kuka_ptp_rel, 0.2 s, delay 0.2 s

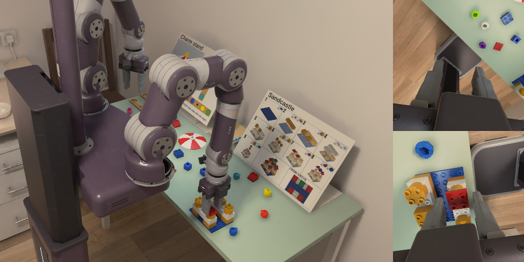R joints 1 23 60 101 0 -4 88, 296 -192 88, -1 0 -100, -100 -1 1, 42. L joints 22 3 9 140 0 28 13, 278 276 316, 0 0 -100, 56 -83 0, 45. Torso joints 811. Base. Camera -396 -917 1057, 53 64 -56, 80 -60 7

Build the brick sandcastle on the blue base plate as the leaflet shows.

R: PTP_REL {A1 4.39, A2 2.96, A3 -21.66, A4 18.42, A5 -2.35, A6 -0.04, A7 -11.13}
L: PTP_REL {A1 -7.31, A2 2.35, A3 11.32, A4 -7.22, A5 -0.21, A6 -6.91, A7 6.13}
L: GRIP(44.3)
SET_torso({t1 -2.1})
